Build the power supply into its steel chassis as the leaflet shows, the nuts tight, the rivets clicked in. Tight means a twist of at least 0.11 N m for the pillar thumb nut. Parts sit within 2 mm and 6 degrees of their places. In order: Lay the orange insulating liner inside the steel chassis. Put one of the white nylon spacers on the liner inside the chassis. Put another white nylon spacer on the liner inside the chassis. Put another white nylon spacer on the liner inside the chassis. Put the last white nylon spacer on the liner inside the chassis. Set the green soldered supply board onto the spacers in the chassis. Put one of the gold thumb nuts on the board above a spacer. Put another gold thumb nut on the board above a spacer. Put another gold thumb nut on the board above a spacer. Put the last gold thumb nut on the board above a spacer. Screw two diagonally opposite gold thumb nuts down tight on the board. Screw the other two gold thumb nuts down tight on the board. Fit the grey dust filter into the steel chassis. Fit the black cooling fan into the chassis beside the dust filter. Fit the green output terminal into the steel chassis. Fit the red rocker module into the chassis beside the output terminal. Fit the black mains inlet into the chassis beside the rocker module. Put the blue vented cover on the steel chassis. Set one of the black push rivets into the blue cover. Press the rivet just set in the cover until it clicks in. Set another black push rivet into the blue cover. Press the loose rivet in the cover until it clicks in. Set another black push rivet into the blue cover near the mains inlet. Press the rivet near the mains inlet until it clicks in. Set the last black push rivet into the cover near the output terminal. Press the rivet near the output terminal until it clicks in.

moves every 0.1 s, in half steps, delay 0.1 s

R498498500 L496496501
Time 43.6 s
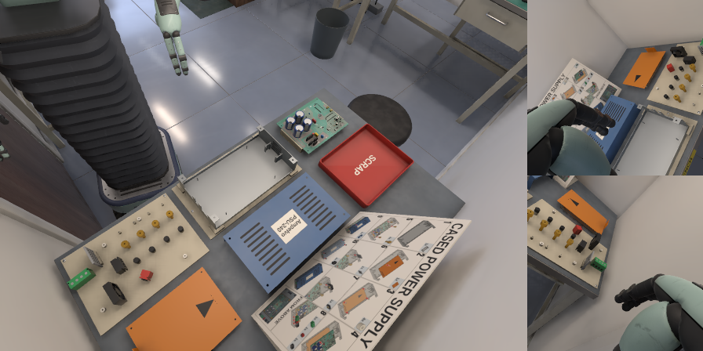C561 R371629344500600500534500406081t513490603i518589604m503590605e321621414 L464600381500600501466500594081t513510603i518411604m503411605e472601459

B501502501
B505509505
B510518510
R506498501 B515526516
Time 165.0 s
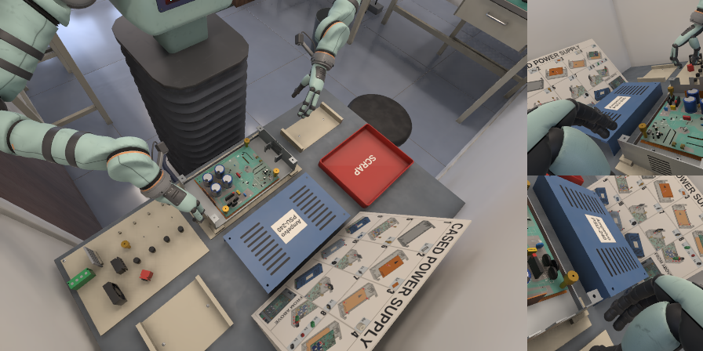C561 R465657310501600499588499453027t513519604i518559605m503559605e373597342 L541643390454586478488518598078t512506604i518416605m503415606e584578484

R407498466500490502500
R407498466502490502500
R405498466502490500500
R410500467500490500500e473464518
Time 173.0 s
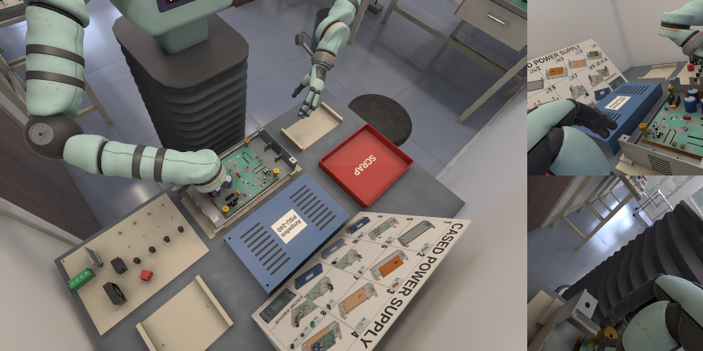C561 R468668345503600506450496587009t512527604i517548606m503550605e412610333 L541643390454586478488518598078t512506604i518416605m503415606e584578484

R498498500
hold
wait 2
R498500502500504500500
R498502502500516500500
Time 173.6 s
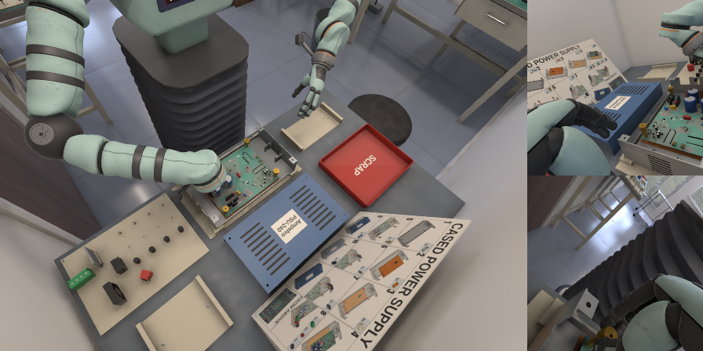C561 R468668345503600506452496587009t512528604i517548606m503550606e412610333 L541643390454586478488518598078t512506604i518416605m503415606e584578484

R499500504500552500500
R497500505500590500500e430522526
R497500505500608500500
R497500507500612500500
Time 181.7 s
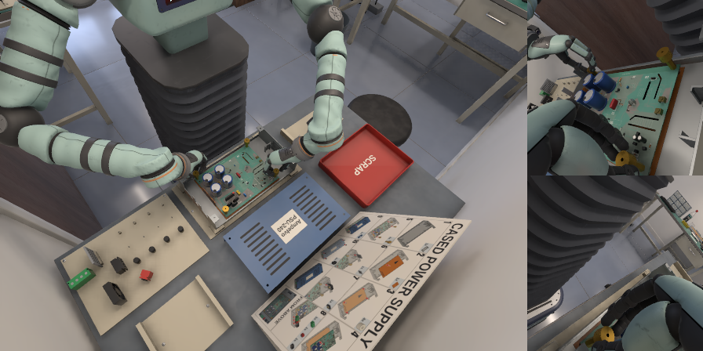C561 R469667346500600500552500585016t512524605i519552605m503553605e389614342 L527668350501600500598499520016t513476604i518447605m503447605e554600420

R502496502500402500500i499502500 L501496504498402502500
R502496502498414500500 L501496504498416502500t500501500
R500496500498422502500i499500500 L497496505498422502500e519480513
R498498500500418502500 L493500504500418502500e501548535
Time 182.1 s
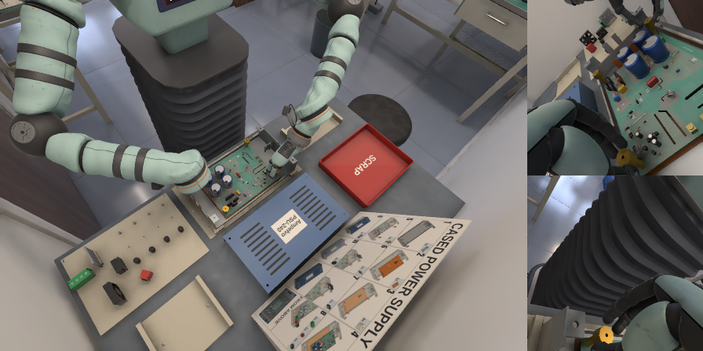C561 R469667346500600500477500597020t512523604i518556605m503555605e409610334 L527668350501600501555498583019t513476604i518445605m503445605e567593429

R498500502500410500500 L496502501500408502500e481588538
R500500502498424500500 L504498499498420500500
R502498502498460500500 L504496499496458499500i500499500
R500498502
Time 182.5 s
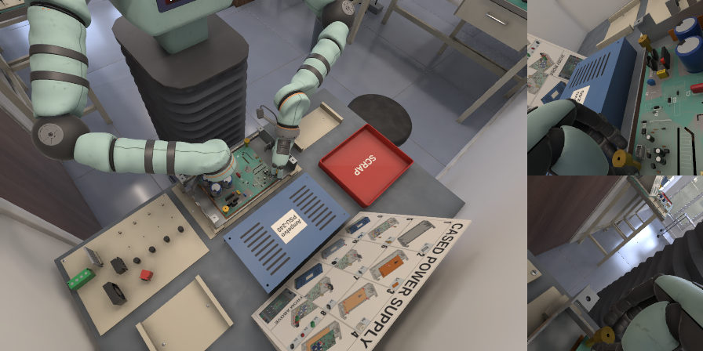C561 R469668345500600500429500571020t512523604i518555605m503555605e417608332 L526668350499600501504499600019t513477604i518445605m503445605e564605435

hold
Rt499500500
Rt500505500i500495500m500495500 Lt500496500i500504500m500505500
R499498504500502500500 L502498502500504498500
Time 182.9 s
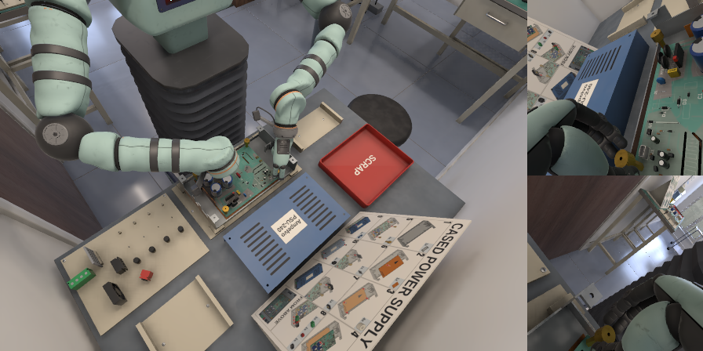C561 R469668345500600500426500567020t513523604i518555605m503555605e418608332 L527668349500600500498500600020t513477604i518444605m503445605e563607435

Rt500505500i500495500m500495500 L502500500500508498500i500504500m500506500
R498498502500502500500t500500499i500494500m500495500 Lt499496500i500505500m500506500
R498498502500504500500i500494500m500495500 L498496502500502500500t499501500i500499500m500506500
Rt500501500i500498500m500499500 L498496502500502500500i500499500m500506500
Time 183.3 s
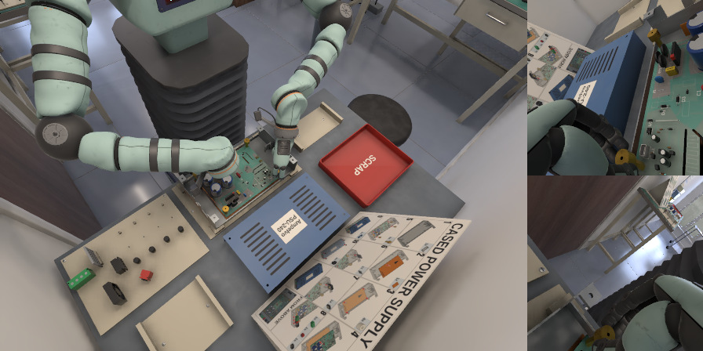C561 R469668346500600500427500568012t513526605i518551606m503550605e418608332 L527668349500600500502500600012t513474604i518448605m503451606e563606435

R500498502498518500500t501508499i500497498e493510506 L498498502502518500500t500497499i499503499m500502499
R500498502498552500500t501513497i500494497m501499498 L499500504502552500500t501491498i499507499m501502498
R500498502500576500500t501516495i499491496m501496498 L499500506500578500500t500493499i500506499
R498498502502582500500t502512496i499492497 L501496504500582500500t500493498m501503498
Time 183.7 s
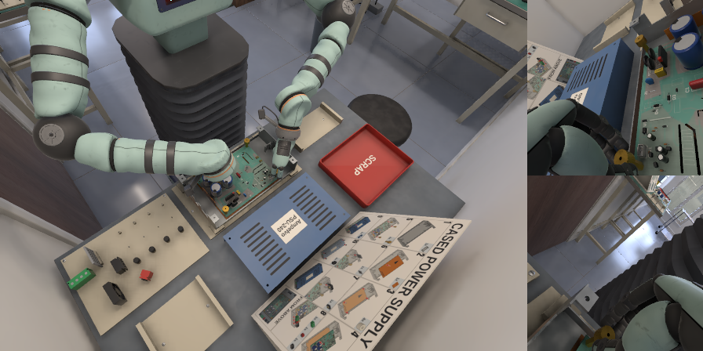C561 R469668346500600499448500585009t512527604i518549605m504549605e412610333 L527669349501600501529499596009t513472604i518449606m503452606e566598432

R498498502500582500500 L502496502500580500500t500493498i500506498m500505498
R499498504500582500500i499491497 L502496502500582500500t500492497i499507497
R499498504500594498500t503513496m500495498e427518531 L501498504500596500500t499490497i499508497
R499498504500606500500t503514496 L501498504498608500500t499489497i499509497
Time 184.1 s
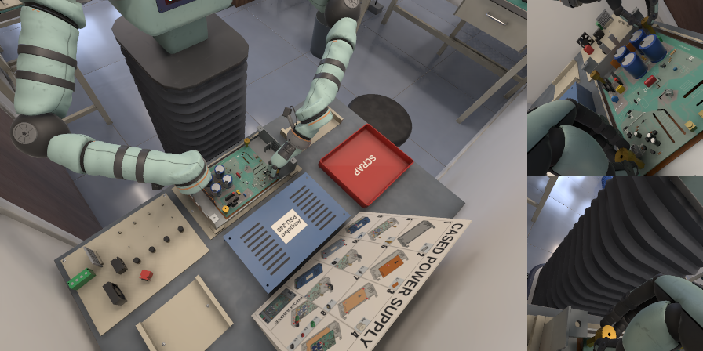C561 R469668346499600500501500600009t512527604i518549605m504549605e402612336 L527668349501600501574499567009t514472604i518449606m503453605e563598428

R498496502500588500500m500496498 L499496504498590502500i499510497m501504498
R498498502500560498500 L499498504500562500500
R501498504500548498500 L501498504502550498500t498489496
R501498504500544500500e470510524 L501498504502546498500
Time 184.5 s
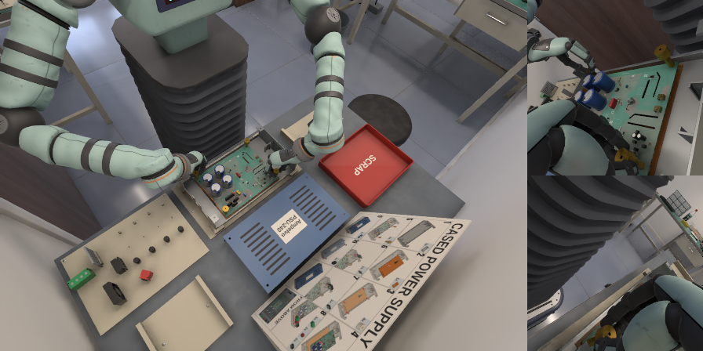C561 R469668346500600500565500576008t512528604i518549606m503549605e386615344 L527668349500600499600500504008t514472604i518450606m504453605e546600414

R499498504500544500500 L501500504502542498500
R499496504500530500500 L500498508502528498500e404480450
R498498502500512500500 Le460492482
hold
